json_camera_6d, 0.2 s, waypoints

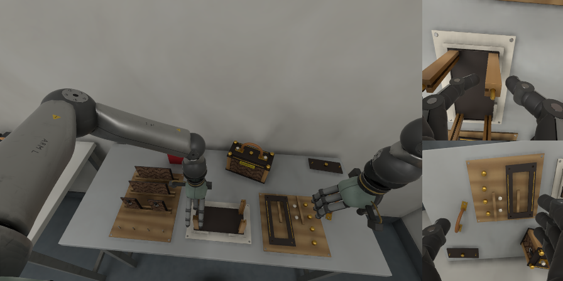R 375 202 568, 0 66 75, -100 -7 6, 108, tips 0 -64 145, 23 62 147, 0 62 147, -23 62 147. L -51 231 763, 0 67 75, 9 -74 66, 31, tips 0 26 145, 23 -102 129, 0 -24 146, -23 -101 130. Base. Camera 828, 0 -66 -75
{"right": {"position": [0.375, 0.202, 0.568], "rotation": [-0.091, 0.750, -0.655, -0.996, -0.071, 0.056], "gripper": 0.108, "thumb": [0.000, -0.064, 0.145], "index": [0.023, 0.062, 0.147], "middle": [0.000, 0.062, 0.147], "ring": [-0.023, 0.062, 0.147]}, "left": {"position": [-0.051, 0.231, 0.763], "rotation": [-0.996, -0.068, 0.061, 0.092, -0.742, 0.664], "gripper": 0.031, "thumb": [0.000, 0.026, 0.145], "index": [0.023, -0.102, 0.129], "middle": [0.000, -0.024, 0.146], "ring": [-0.023, -0.101, 0.130]}, "base": [0.000, 0.000, 0.000]}

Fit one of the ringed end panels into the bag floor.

{"right": {"position": [0.376, 0.202, 0.568], "rotation": [-0.091, 0.750, -0.656, -0.996, -0.071, 0.057], "gripper": 0.108, "thumb": [0.000, -0.064, 0.145], "index": [0.023, 0.062, 0.147], "middle": [0.000, 0.062, 0.147], "ring": [-0.023, 0.062, 0.147]}, "left": {"position": [-0.051, 0.231, 0.762], "rotation": [-0.996, -0.068, 0.061, 0.092, -0.742, 0.664], "gripper": 0.031, "thumb": [0.000, 0.025, 0.145], "index": [0.023, -0.102, 0.130], "middle": [0.000, -0.023, 0.146], "ring": [-0.023, -0.103, 0.129]}, "base": [0.000, 0.000, 0.000]}
